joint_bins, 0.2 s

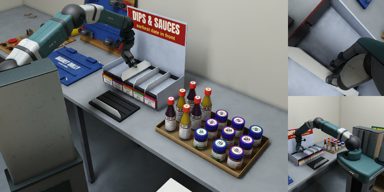R joints 67 64 56 53 -79, 284 -613 118, -55 -20 -81, 81 9 -58, 5, tips 14 35 125, 24 54 127, 6 56 125. Torso joints 742. Base. Camera -999 79 963, 70 -41 -58, -52 -85 -3

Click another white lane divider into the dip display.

130 136 113 143 123 42 129 128 128 128 131 128 128 130 128 128 128 128 128
